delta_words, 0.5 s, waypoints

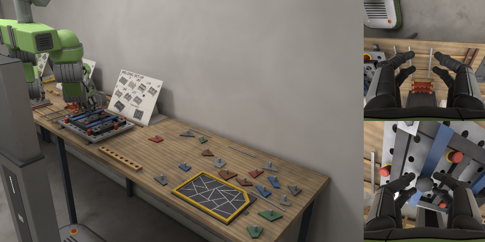R -592 769 1880, 0 100 0, 95 0 -32, 35, tips 19 -26 146, 18 25 146, -18 26 147, -18 -26 147. L -923 718 1941, 0 100 -1, -76 0 65, 39, tips 18 27 146, 18 -28 146, -18 -27 146, -18 27 146. Base. Camera 873, 0 41 91, 100 0 0

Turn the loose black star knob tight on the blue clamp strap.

R right 1 up 1 away 1 ccw 38 close 33t500513497i500482495m500482495r500518495 L right 1 down 1 tipaway 0 close 1t500500500i500500500m500500500r500499500 B500501500
